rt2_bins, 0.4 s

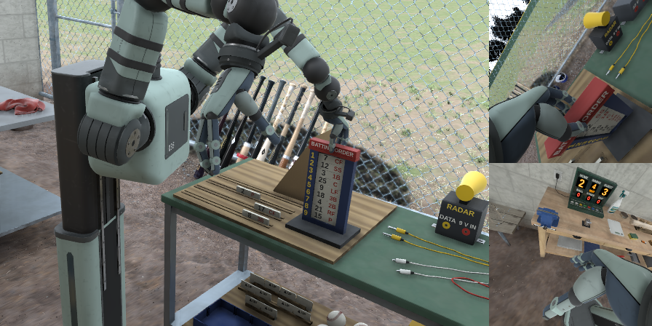R 398 -424 521, 48 -6 -88, -70 -63 -33, 81, tips 13 -10 103, 18 89 104, 3 90 105, -11 90 102. L 484 349 282, -7 -9 -99, -42 -90 12, 21, tips 14 -19 105, 24 -53 105, 4 -53 105, -10 -52 102. Base. Camera 550 -1061 766, -21 90 -37, 96 25 7

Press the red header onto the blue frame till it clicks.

0 128 128 128 128 128 128 0 128 128 128 128 128 128 128 128 128 128 128 128 127 129 127 128 128 128 181 126 155 139 133 114 133 128 120 131 128 124 129 128 128 128
